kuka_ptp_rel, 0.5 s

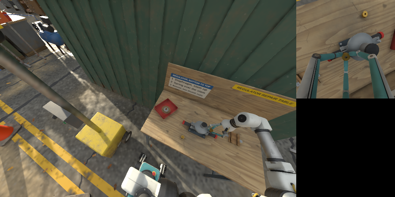R joints 113 64 -105 82 -72 88 161, 571 -346 117, 1 20 -98, 81 58 13, 22, tips 0 -17 198, 16 9 199, -14 9 198. Torso joints 292. Base. Camera 115 21 947, 52 25 -82, 42 -91 -1

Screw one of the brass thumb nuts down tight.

PTP_REL {A1 -0.16, A2 0.00, A3 0.05, A4 -0.34, A5 0.33, A6 0.18, A7 -0.43}
GRIP(6.6)
SET_thumb({thumb_x 0.0, thumb_y -7.1, thumb_z 2.2})
SET_index({index_x 8.7, index_y 4.6, index_z 5.1})
SET_middle({middle_x -9.2, middle_y 4.7, middle_z 3.8})
